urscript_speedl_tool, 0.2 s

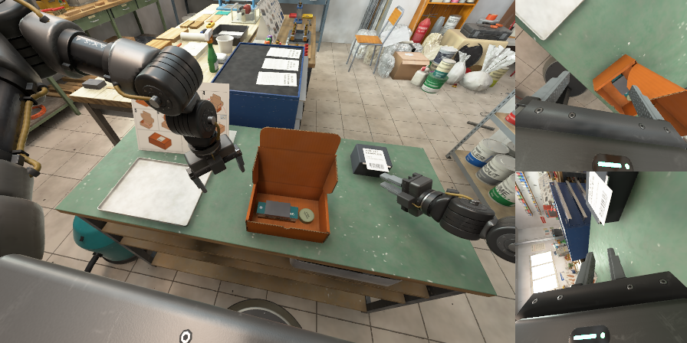R 411 504 383, -31 43 85, 31 89 -34, 24. L -97 431 340, 14 99 7, 86 -16 49, 108. Base. Head 12 50. Camera 632, 0 77 64, 100 0 0

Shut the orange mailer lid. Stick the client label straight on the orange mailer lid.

speedl(in_tool([0.109, 0.065, 0.089, 0.58, 0.50, 0.63]), a=5) # right
rq_move(199) # right
speedl(in_tool([0.160, 0.088, -0.089, 0.23, 0.11, -1.49]), a=5) # left
rq_move(0) # left
set_base([0.000, 0.000, 0.00])
set_head([0.00, 0.00])
